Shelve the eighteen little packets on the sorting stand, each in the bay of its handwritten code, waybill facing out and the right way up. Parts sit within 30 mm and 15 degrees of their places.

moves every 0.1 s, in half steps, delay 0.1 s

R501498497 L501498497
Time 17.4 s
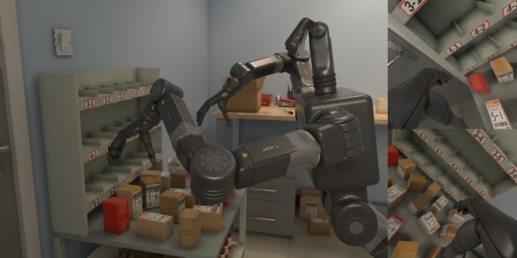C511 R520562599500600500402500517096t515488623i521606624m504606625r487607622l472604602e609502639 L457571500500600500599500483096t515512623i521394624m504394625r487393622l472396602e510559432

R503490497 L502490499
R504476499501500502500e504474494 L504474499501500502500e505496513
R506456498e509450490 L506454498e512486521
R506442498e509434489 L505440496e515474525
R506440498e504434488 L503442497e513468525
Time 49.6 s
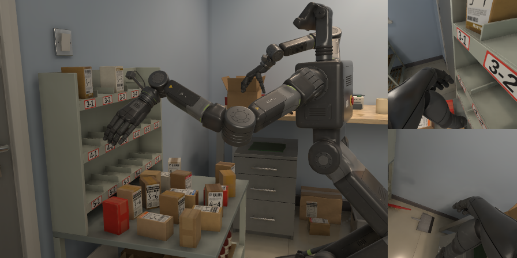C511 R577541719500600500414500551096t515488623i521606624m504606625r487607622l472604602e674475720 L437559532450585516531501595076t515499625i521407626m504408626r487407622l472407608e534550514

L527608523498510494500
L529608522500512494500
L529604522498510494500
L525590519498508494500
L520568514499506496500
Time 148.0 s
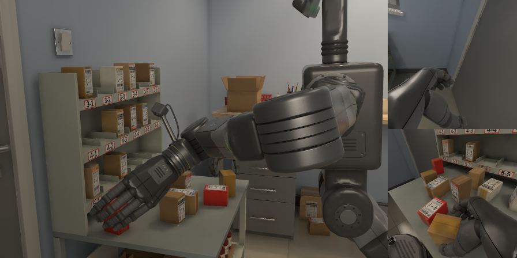C511 R532612592511576436401500483069t515505625i521589625m504589625r487589621l473590609e621548617 L459568416426564521528500596075t515498625i521408626m504408625r487408622l472406608e533521362

R501524491
R500512494
hold
hold
hold
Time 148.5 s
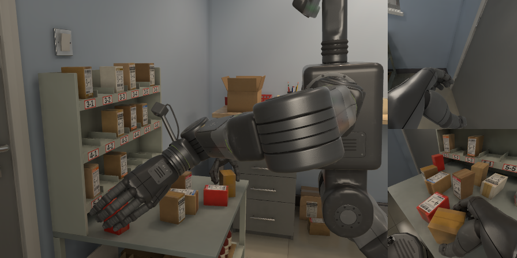C511 R532617590511577437401500483069t515505625i521589625m504589625r487589621l473590609e620552616 L459568416426564521528500596075t515498625i521408626m504408625r487408622l472406608e533521362

hold
Rt500502500i500498500m500497500r501497500l500498500
Rt500504500i500495500m500495500r501495500l500496500
Rt500504500r500495500l500497500
Rt500504500i500495500m500495500r500495500l499500499
Rt500504500i500495500m500495500r500495500l499503498
Rt500504500i500495500m500495500r500495500l499503498
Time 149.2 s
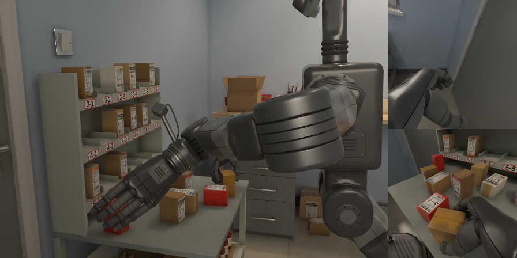C511 R532617590511577437401500483060t515509625i521584625m504584625r487584621l474583611e620552616 L459568416426564521528500596075t515498625i521408626m504408625r487408622l472406608e533521362

Rt500504500i500495500m500495500r500495500l499508498
Rt500504500i500495500m500495500r500495500
Rt500504500i500495500m500495500r500495500
Rt500504500i500495500m500495500r500495500
Rt500502500i500499500m500499500r500495500
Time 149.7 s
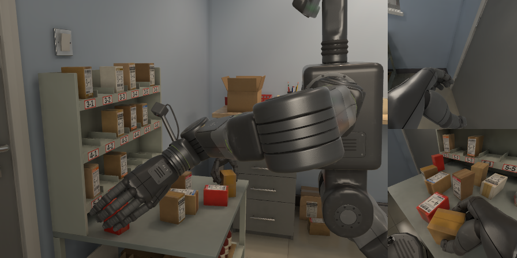C511 R532617590511577437401500483048t515513625i521577626m504577626r488576622l473590609e620552616 L459568416426564521528500596075t515498625i521408626m504408625r487408622l472406608e533521362

Rt500509499i500497499m500499499r500499500
Rt501515498i500495499m500498499r500499500
Rt500516498i500494499
R498496501t500516498i500492499m500495499
R494474502501504497500r500498499
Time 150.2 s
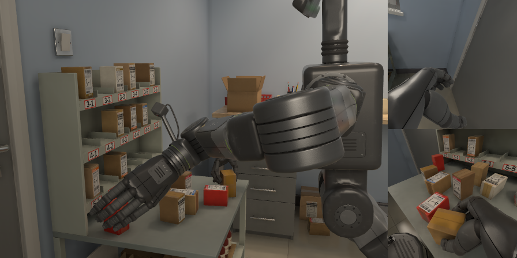C511 R532617590511577437401500483046t516515624i521576625m504576625r487575622l472590609e620552616 L459568416426564521528500596075t515498625i521408626m504408625r487408622l472406608e533521362

R487446505501510496500r500497499
R468420511501520491500
R448410516502528489500
R434404523502534489500
R429406528501540491500
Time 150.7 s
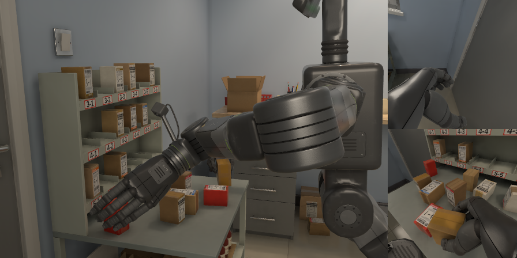C511 R526604593507577436400505495045t515515624i521575625m504575625r487575621l472590609e620543619 L459568416426564521528500596075t515498625i521408626m504408625r487408622l472406608e533521362

R433406532501542491500
R438408530502542493500
R443410530500542494500
R445412531501544496500
R449416530499544496500
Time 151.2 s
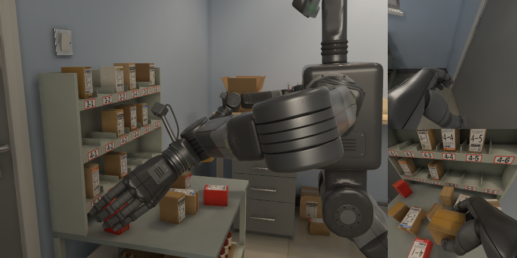C511 R509581600491578438405512529045t515515624i521575625m504575625r487575621l472590609e615537621 L459568416426564521528500596075t515498625i521408626m504408625r487408622l472406608e533521362

R450416528499544498500
R453420524499544498500
R455420524502544499500
R459424522502544499500
R460426520502542499500
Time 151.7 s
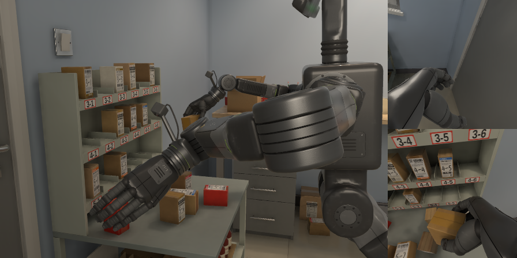C511 R497561608470579446423514562045t515515624i521575625m504575625r487575621l472590609e607539621 L459568416426564521528500596075t515498625i521408626m504408625r487408622l472406608e533521362

R459428516502542499500
R461430515502542499500
R462432513503544501500
R463434510504544501500
R463436509504542501500
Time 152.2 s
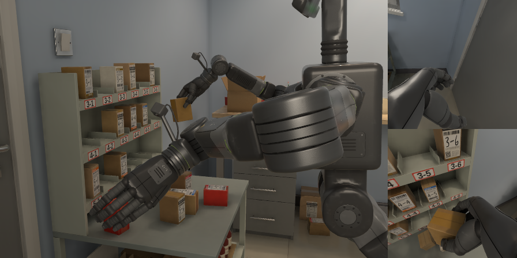C511 R486544613453580462451513586045t515515624i521575625m504575625r487575621l472590609e590541620 L459568416426564521528500596075t515498625i521408626m504408625r487408622l472406608e533521362

R465438508505542502500e422476482
R466440505505542502500
R468442505505542502500
R467442503505542502500
R469444502506542504500
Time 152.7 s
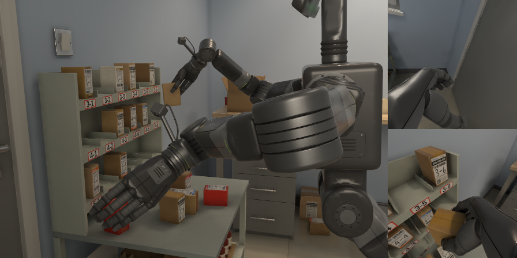C511 R477530616443580482482509598045t515515624i521575625m504575625r487575621l472590609e570535615 L459568416426564521528500596075t515498625i521408626m504408625r487408622l472406608e533521362

R468446500506542504500
R470448500508542504500
R471448495508542504500
R475452494508540504500
R478460493506534504500
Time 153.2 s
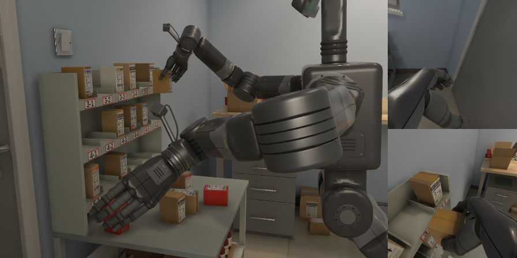C511 R468516617439578511521503598045t515515624i521575625m504575625r487575621l472590609e552526605 L459568416426564521528500596075t515498625i521408626m504408625r487408622l472406608e533521362

R485470494505526502500e468462469
R493482498503514501500e483476482
Rt499515498r501498500
hold
hold
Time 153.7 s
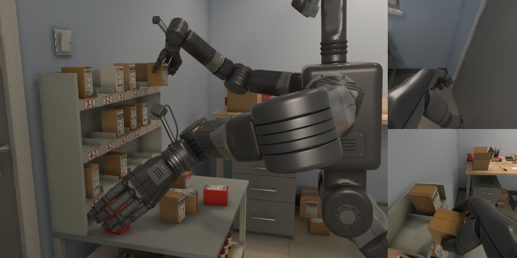C511 R464510616441577525540500592045t515515624i521575625m504575625r487575621l472590609e544519598 L459568415426564521528500596075t515498625i521408626m504408625r487408622l472406608e533521362

hold
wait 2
R504496501
R505496502
hold
hold
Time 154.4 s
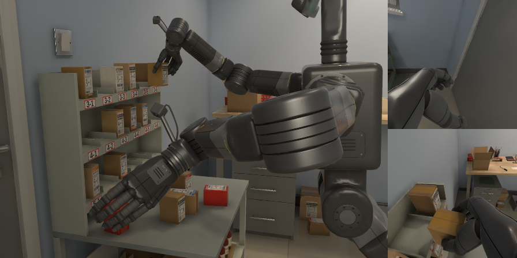C511 R464510617441577525539500592045t514515624i521575625m504575625r488575622l472590609e544519598 L459568416426564521528500596075t515498625i521408626m504408625r487408622l472406608e533521362

hold
R479500507500494500500
R452502514500488500500t501515498i499492499
R435502520500488500500
R435500520
R441498518
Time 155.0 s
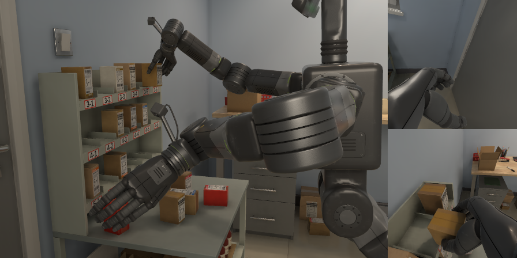C511 R456511619440577521534501594045t514515624i521575625m504575625r488575622l472590609e542517595 L459568416426564521528500596075t515498625i521408626m504408625r487408622l472406608e533521362

R448496516
R460498512
R470502510
R483508506
R493510504
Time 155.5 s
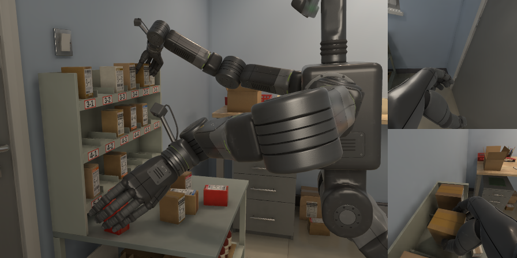C511 R444511622440577521533501594045t515515624i520575625m504575625r488575622l472590609e535511585 L459568415426564521528500596075t515498625i521408626m504408625r487408622l472406608e533521362

hold
hold
R503502501
R503502501500500500500
hold
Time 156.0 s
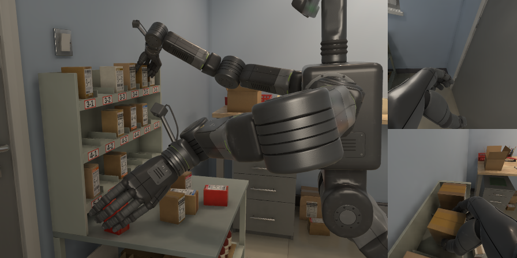C511 R443512623440577521533500594045t515515625i520575625m504575625r488575622l472590609e534511584 L459568415426564521528500596075t515498625i521408626m504408625r487408622l472406608e533521362

R503502503
Rt501508499i500496499m500498499r500499500
R503500503t499500500i500500501m500500501r500500501
Rt500499500i500501500m500501500r500501500l500501500
Rt500499500i500502500m500502500r500502500l500502499
R503498501t500499500i500502500m500503500r500503499l500503499
Rt500498500i500503500m500503500r500503500l500504499
R503496501t500492500i500509500m500509500r500510500l500507497
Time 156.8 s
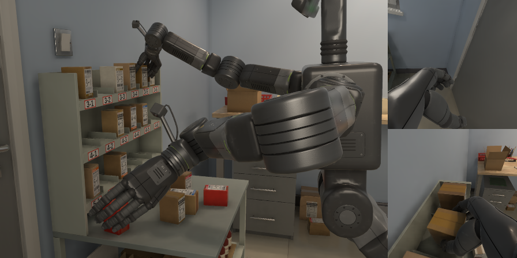C511 R442513623440577521533500594051t515512625i521578626m504578626r488577622l473591609e534512584 L459568416426564521528500596075t515498625i521408626m504408625r487408622l472406608e533521362

Rt500489500i500513500m500512500r500513500l499510495
R510496499t500492500l499507497
R526500495t500497500e516514528
R542502492l500501499e526522544
R553504488499498498500l500499500
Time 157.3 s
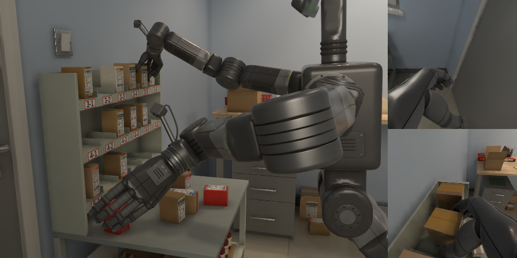C511 R445513622440577521533500594073t515503625i521591626m504590626r488591622l472599605e535513586 L459568415426564521528500596075t515498625i521408626m504408625r487408622l472406608e533521362

R566510484499496496500l500498501
R582520480498492494500l500498501
R581544485495490491500l500497502
R566574490494486487500l500496502
R550600491495486485500e550560540
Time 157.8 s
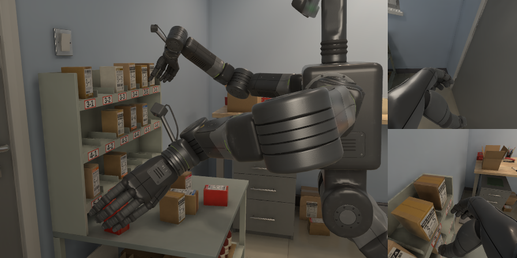C511 R462519618442580517528500596073t515503625i521591626m504590626r488591622l472596607e546523600 L459568416426564521528500596075t515498625i521408626m504408625r487408622l472406608e533521362

R537610485494488483500e544558529
R535610478494490483500e536554519
R534606469494492483500l500499500e529552511
R538602464494494483500e526546508
R543600460494494483500
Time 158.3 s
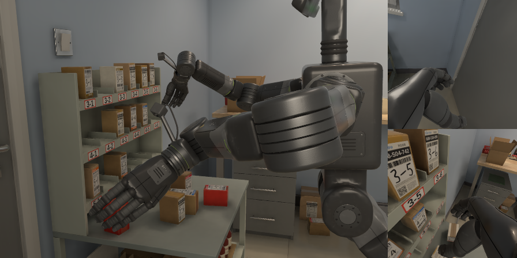C511 R472547612452587508519501598073t515503625i521591626m504590626r488591622l472592608e556537607 L459568416426564521528500596075t515498625i521408626m504408625r487408622l472406608e533521362

R546598457494496483500l500499500
R550594455494496483500l501498501
R554592454495496480500e525532504
R556590453495496480500e527514510
R559590450494498481500l500502499e523504511
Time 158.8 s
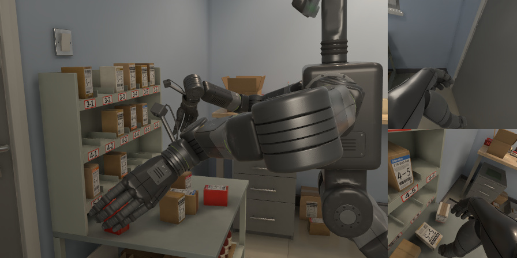C511 R484571601466594503516503599073t515503625i521591626m504590626r488591622l473591609e563549608 L459568416426564521528500596075t515498625i521408626m504408625r487408622l472406608e533521362

R558586448494498483500e520504508
R562584447494498481500e512506504
R562580447495498480500l499500500e508504504
R565578444495498480500l500499501e503502501
R565572442495498480500e495500498
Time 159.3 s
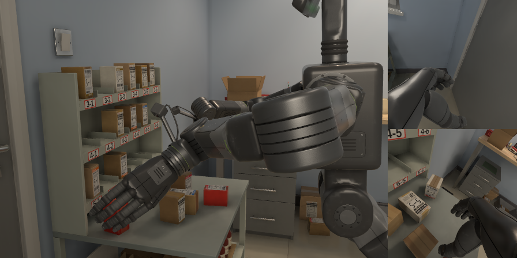C511 R500593587481598499515504599073t515503625i521591626m504590626r488591622l472593608e567550610 L459568416426564521528500596075t515498625i521408626m504408625r487408622l472406608e533521362

R567568437497498480500e485496493
R568562434499500479500l500501500e470490487
R563548438502502482500e461484484
R554536448504502486500e457482479
R536520464505502490500e467486484
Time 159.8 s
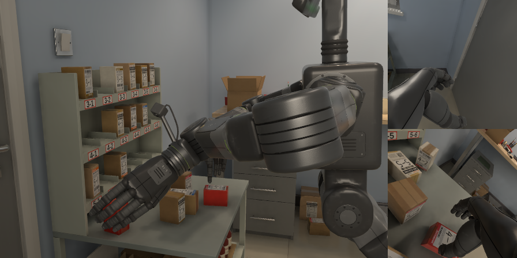C511 R517609571496600499516502599073t515503625i521591626m504590626r488591622l472592608e563548608 L459568416426564521528500596075t515498625i521408626m504408625r487408622l472406608e533521362

R518508483
hold
R503500501
hold
R501502502
R501520502
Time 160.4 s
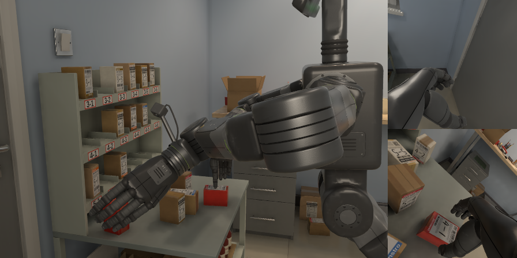C511 R520611568500600500516500599073t515503625i521591626m504590626r488591622l472592608e558547605 L459568416426564521528500596075t515498625i521408626m504408625r487408622l472406608e533521362

R501542502
R502552499
R500546500
R500536500
R501526502
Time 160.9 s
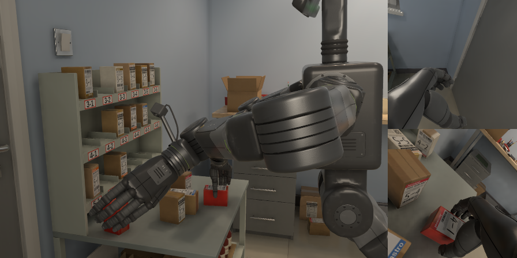C511 R520621568500600500516500599073t515503625i521591626m504590626r488591622l472592608e559551604 L459568416426564521528500596075t515498625i521408626m504408625r487408622l472406608e533521362

hold
hold
hold
Rt500501500i500499500m500497500r499497500l500497501
Rt500504500i500497500m500495500r499495500l500495501
Rr500495500l500495501
